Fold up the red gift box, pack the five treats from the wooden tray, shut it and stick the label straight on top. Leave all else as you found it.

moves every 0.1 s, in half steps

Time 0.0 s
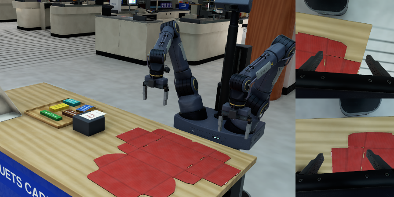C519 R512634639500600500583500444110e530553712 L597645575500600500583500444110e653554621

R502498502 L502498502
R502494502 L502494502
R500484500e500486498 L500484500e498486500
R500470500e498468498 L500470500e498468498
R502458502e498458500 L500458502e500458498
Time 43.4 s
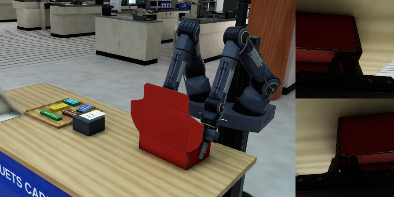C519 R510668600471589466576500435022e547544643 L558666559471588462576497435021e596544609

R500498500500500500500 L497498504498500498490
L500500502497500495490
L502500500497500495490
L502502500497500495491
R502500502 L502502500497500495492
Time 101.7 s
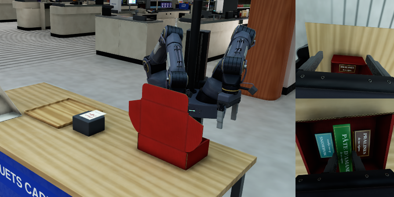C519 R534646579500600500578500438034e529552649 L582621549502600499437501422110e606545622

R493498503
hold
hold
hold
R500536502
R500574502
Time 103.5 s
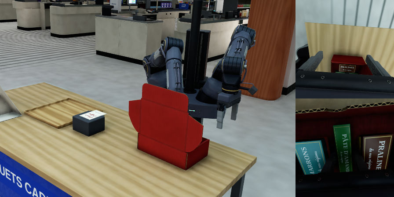C519 R533670579500600500578500438043e530564642 L582621549502600499437501422110e606545622

R498398502 L479486533
R497376504e499442536 L474482539
R495384507500496500500 L474484537
R479390517500476500500 L474486537500496500500
R457400530500452500487 L474484539500494500460
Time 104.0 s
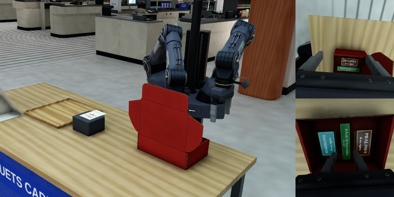C519 R531641580500600500583500444043e527548651 L576618558502600499438500421110e606539628

R437422545500432500500 L474484539500490500460
R423442553500420500500 L474484537500488502460
R416452558502416500500 L476486537502488502500
R412454560502414502500 L476486537502488502500
R414454560500414500500 L476486537500488500500
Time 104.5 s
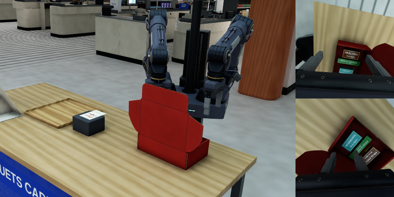C519 R511624594500600500599500514040e508533666 L569614567501600499447500415110e606534634

R416456560500416500500 L476484537500488500500
R416456558500418502500 L476484537502488502500
R416456558500416502500 L476486537502488502460
R416456560502414500500 L476486537500488500460
R423460555502422500500 L479486533500488500460
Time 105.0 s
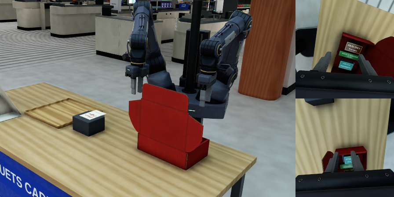C519 R488612610500600500559500581030e490526684 L563610577501600500457500410061e605530640

R452474535500450500500 L487490522502494502469
R486490512
L502500500500500500500
R502500500
hold
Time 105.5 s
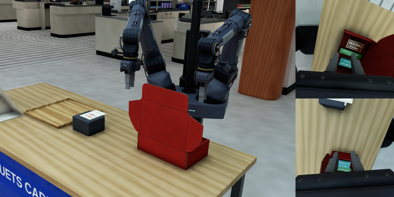C519 R481609614501600500540500592030e487525688 L561609579500600500460500408030e605529641

hold
hold
hold
R504500501
hold
R502498502
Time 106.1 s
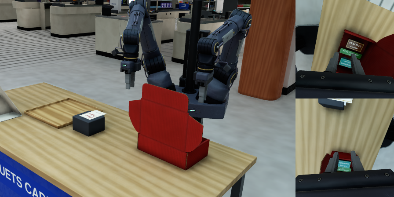C519 R482609614501600500540500592030e487525688 L561609579500600500460500408030e605529641

hold
hold
B500503498
B501513491
B502527481
B504539473
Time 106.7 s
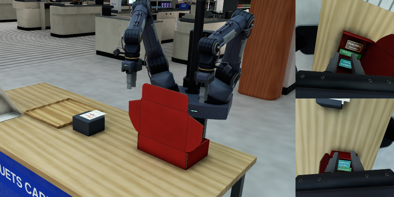C519 R485609614501600500544500590030e491525688 L562609577500600500456500410030e608529638

B505550466
L504500501 B506556460
B506560457
B506559458
B506556461
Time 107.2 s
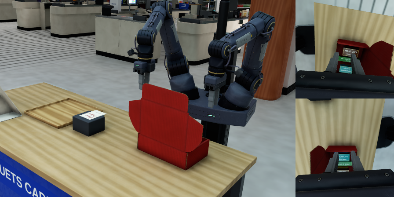C519 R498609614500600500556500583030e516525686 L570609566500600500444500417030e624529619

B505548466
B504539472
B502524483
B501511492
hold
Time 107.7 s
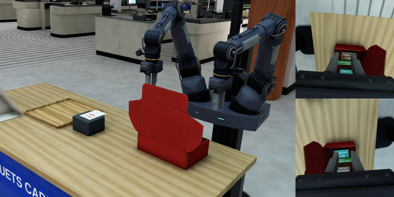C519 R505609612500600500562500578030e529525683 L573609559500600500437500422030e632529607

hold
hold
hold
R471494475 L483494467
R441490449 L460488433
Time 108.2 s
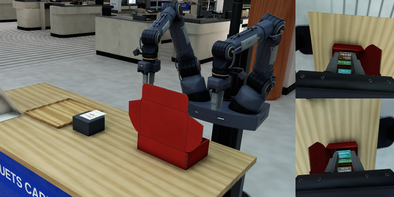C519 R501608609500600500562500578030e528526681 L570608554500600500437500422030e630531605

R435498432502500498500 L443496421502500498500
R444504427502500498500 L438504428502500498500
R452506426502500500500 L437508436
R458508431 L440510442500500500500
R474524456500500500500 L463524464
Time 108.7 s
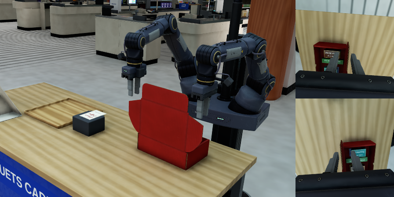C519 R486610589502600502562498578030e522540660 L554611535502600502437503422030e609550592

R490544486 L488544488500500500500
R502552502 L502552502
R503552505498500502470 L503552505500500502470
R502536502 L502536502
R502512502500500500500
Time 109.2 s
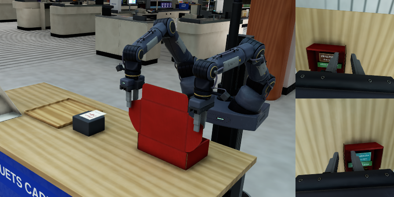C519 R486622589501600501562498578027e519543656 L553623535501600502437503422030e608554589

L502498502498500500500
hold
hold
hold
Le487504504
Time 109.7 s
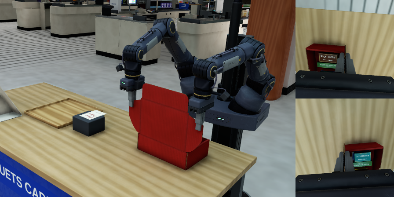C519 R486622589501600502562498578002e519544656 L553623535501600501437502422002e608554589

Le478502513
Le475500516
Le474502514
Le474504514
Le474506514
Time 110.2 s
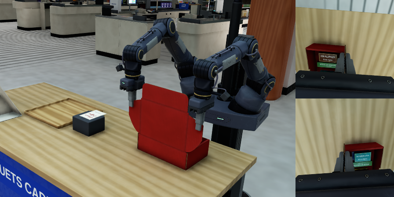C519 R486622589502600501563498578002e519543656 L553623535501600502437502422002e602552594

R507498507500516500500 L507498509500484498500
R520498517500550502500 L515498522498450498500
R531498523500576502500 L519498535498424498500
R537498522502584502500 L516498541498416498500
R540498516502586500500 L508498542500416498500e488476541
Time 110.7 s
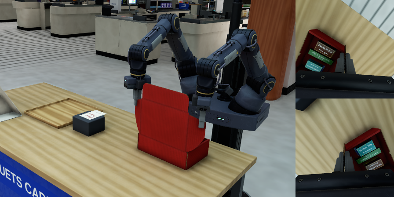C519 R492622593501600500595499532002e524538659 L556623542500600501490501401002e602545601

R543498511502588500500e541482494 L502498543500414498500
R542498504502584500500e542486490 L494498542500416498500
R541498498500584500500e538492488 L488498541500416498500
R542498492500584500500 L482500538500416498500
R541498486500586500500 L479500535500414500500
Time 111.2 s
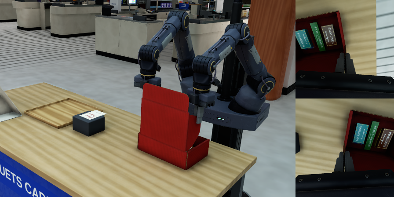C519 R503622593500600500588500452002e535534658 L553623552500600500566500424002e597541613

R536504491491568505500 L485504534495432507500
R532514513477534517500 L507516535481466519500
R532526531466508527500 L524526540468492527500
R531534539461498531500 L530534541461502531500
R529540535461498533500 L529540537461504531500
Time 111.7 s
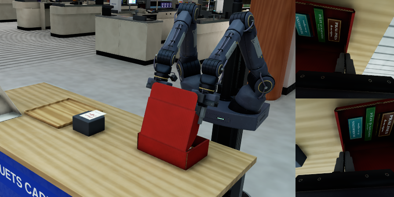C519 R511628598479594474575498434002e547525668 L556628561479594474581501441002e605530628

R526544530463498533500 L525544532461504531500
R526548528463498531500 L524548530461502531500
R523548524465498529500 L520548525463502529500
R521550521465498529500 L519550521464502527500
R516550515467498529500e612592402 L516550517466502525500
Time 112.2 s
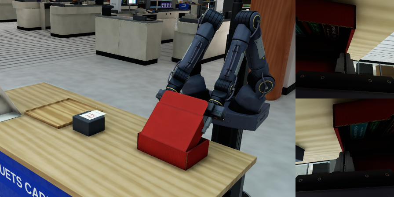C519 R516641604455569443576496435002e577532659 L562641567455568443580502440002e610528625

R510550514467500529514e586612400 L510550514466502525514
R504534511477500521500 L504536513477502519500
hold
hold
hold
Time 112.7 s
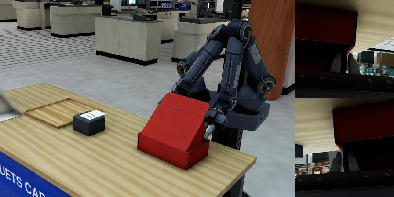C519 R517647606447554435577497436016e589548644 L563647569448554434579503439016e599538616

hold
hold
R501480504509500491500 L502478502509500491500
R505456507523500483500 L505454507521500481500
R505442507528500478500 L505442509528500478500
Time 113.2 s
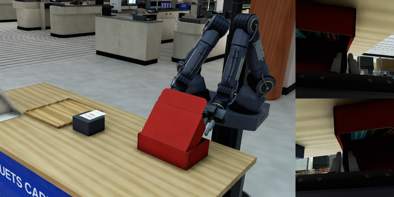C519 R518641606452565441576497435016e584538653 L564641569453565441579502439016e608531621

R501442506528498478514 L503442505528502478500
R486450514509480493500 L515454496520514477500
R474462524484458512500 L534468491510532477500
R474472524468444522500 L539482486504546474500
R479474517462438525500e375506495 L533490485502554472500
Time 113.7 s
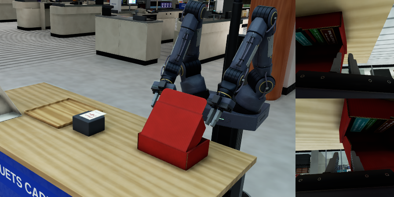C519 R514630610468562428591498458030e557523673 L569632568457581459564495424016e628522625

R484476514460434526500e381526470 L526492486502558470540
R488474514458430526500e381544460 L524488485503560468540
R488468514456428526500e385554460 L522484487503562468540
R488462512453422527500e392562464 L516480486503566466540
R494458511453418529500e408564466 L513474484503570464540
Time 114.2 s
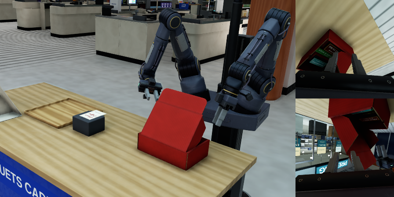C519 R509621613521521405594523526030e526534665 L575628563469594486502485401042e639524615

R506456503451418531500e422556482 L506472485504572462540
R519454493451418531500e425542513 L504470486504572460540
R531458482453422529500e433532528 L502468486504572460540
R533464481460432526500e448528524 L502468486505566464532
R522480487476458515500e470520510 L503480492503542478500
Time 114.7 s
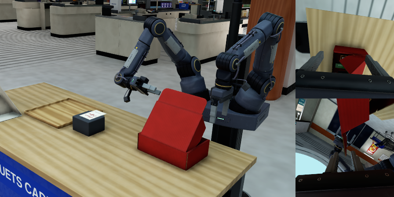C519 R514610610577500436550562560030e508544668 L575620558499600500439500421110e630529608

R509494495e490510500
R506498501
L502500502
R507500497
R530500474504500499500
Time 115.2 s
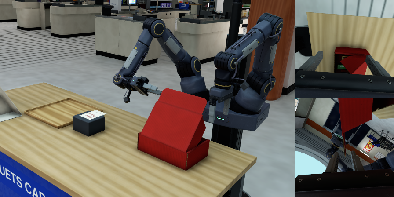C519 R516610609578500437549562561030e507545669 L576619558500600500437500422110e629530607

R551498455507500495470
R541498468
R515498492502500498500
hold
R500498502
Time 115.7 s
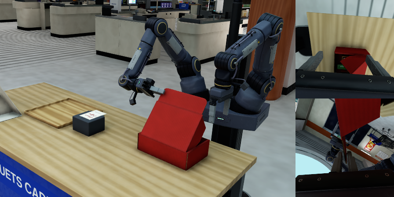C519 R523610603578500438551559563012e510544666 L576619558500600500437500422110e629530607

hold
R503504505495500505500
R514520516465500529500
R524538530433500553500
R525552532419500565500
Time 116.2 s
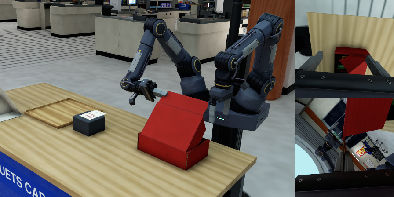C519 R526615607578500438531587539002e508545666 L576619558500600500437500422110e629530607

R520558527415500568500e476532486
R515558519415500568500e474538482
R510558512415502568500e472542486 L495498505
R505560505413502570500 L463500533
R500556498415502566500 L426500562
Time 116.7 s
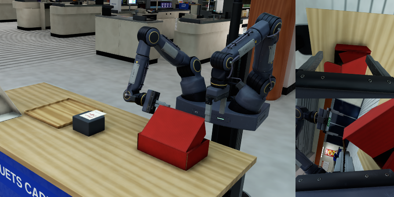C519 R529630611578500438476592470002e501555663 L572620561500600500438500422110e627530608

R495552493415500566500 L410502573
R491544491420502563500 L408502575
R495526493452502539500 L412508574
R498508498481502515500 L415520570
R502500502 L431550552e434526510
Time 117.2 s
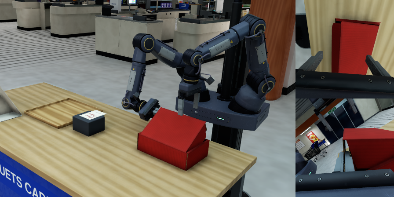C519 R527639609578500438445547431002e495564662 L545624582500600500437500422110e612532612

L450580535e435534502
L469588516
R502498502498500500510 L485574504
L496542499
L500514500
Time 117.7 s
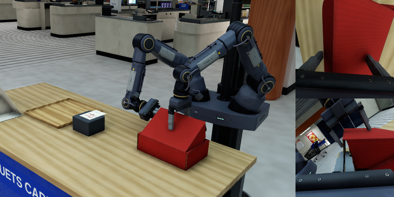C519 R527640609578500437445548431002e495564663 L539641585500600500437500422110e600540611

hold
R502496500
hold
R497498504
R472500524e493506507 L504502503
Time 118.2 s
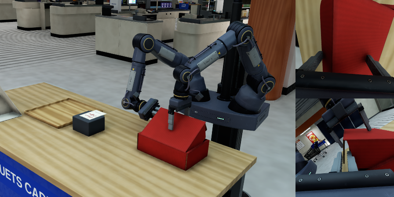C519 R526639610578499437445547431012e495564663 L539641585500600500438500422110e600540611

R443498546e487504518 L504504503500500500479
R424488549e481502530 L505506505
R425482539 L504506503
R454486525 L499506496
R486494510 L495508491
